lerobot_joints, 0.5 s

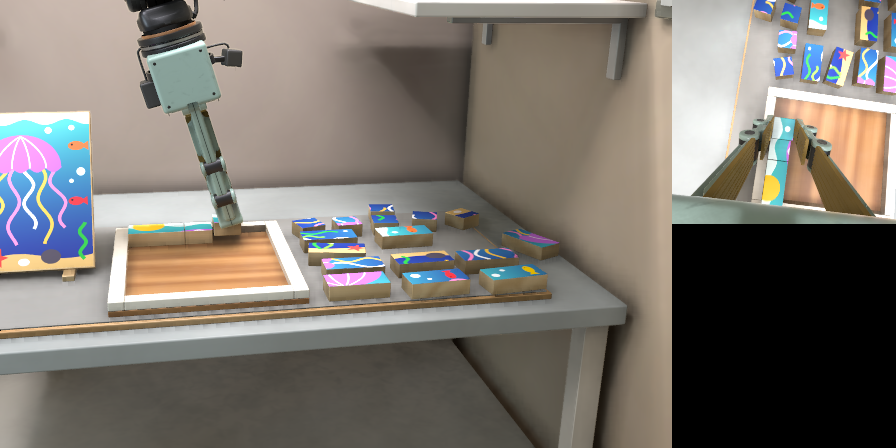R joints 16 52 88 -25 38 -87, 872 -335 811, 0 -27 -96, -100 -1 0, 38. Torso joints 76. Base. Camera -298 -250 1164, 93 -20 -31, -20 -98 2
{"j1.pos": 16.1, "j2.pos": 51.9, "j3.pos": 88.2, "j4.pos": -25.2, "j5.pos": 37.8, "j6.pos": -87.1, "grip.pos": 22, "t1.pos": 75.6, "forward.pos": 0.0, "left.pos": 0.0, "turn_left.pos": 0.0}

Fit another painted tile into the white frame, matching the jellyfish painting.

{"j1.pos": 16.0, "j2.pos": 52.7, "j3.pos": 88.2, "j4.pos": -25.7, "j5.pos": 37.2, "j6.pos": -86.3, "grip.pos": 28, "t1.pos": 75.6, "forward.pos": -0.1, "left.pos": 0.0, "turn_left.pos": 0.0}
